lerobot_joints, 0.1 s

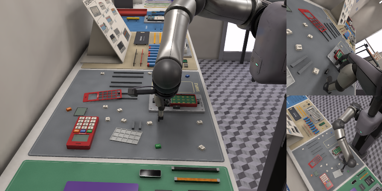R joints 108 -14 62 78 111 101 -8, 407 97 27, 0 0 -100, 0 -100 0, 24, tips 14 14 91, 14 65 91, 5 37 62, -8 34 55. Torso joints 726. Base. Camera 417 764 473, 5 -86 -50, -100 -6 -1
{"j1.pos": 108.1, "j2.pos": -13.9, "j3.pos": 62.4, "j4.pos": 77.5, "j5.pos": 111.1, "j6.pos": 101.4, "j7.pos": -8.5, "grip.pos": 30, "thumb_x.pos": 13.5, "thumb_y.pos": 13.7, "thumb_z.pos": 90.7, "index_x.pos": 13.8, "index_y.pos": 64.6, "index_z.pos": 91.1, "middle_x.pos": 5.3, "middle_y.pos": 36.7, "middle_z.pos": 62.1, "ring_x.pos": -8.4, "ring_y.pos": 34.0, "ring_z.pos": 55.0, "t1.pos": 726.1, "forward.pos": 0.0, "left.pos": 0.0, "turn_left.pos": 0.0}

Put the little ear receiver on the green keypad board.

{"j1.pos": 108.1, "j2.pos": -13.9, "j3.pos": 62.3, "j4.pos": 77.5, "j5.pos": 110.9, "j6.pos": 101.2, "j7.pos": -8.7, "grip.pos": 31, "thumb_x.pos": 13.7, "thumb_y.pos": 13.7, "thumb_z.pos": 90.7, "index_x.pos": 13.9, "index_y.pos": 64.1, "index_z.pos": 91.1, "middle_x.pos": 5.3, "middle_y.pos": 36.7, "middle_z.pos": 62.2, "ring_x.pos": -8.4, "ring_y.pos": 34.1, "ring_z.pos": 55.0, "t1.pos": 726.1, "forward.pos": 0.0, "left.pos": 0.0, "turn_left.pos": 0.0}
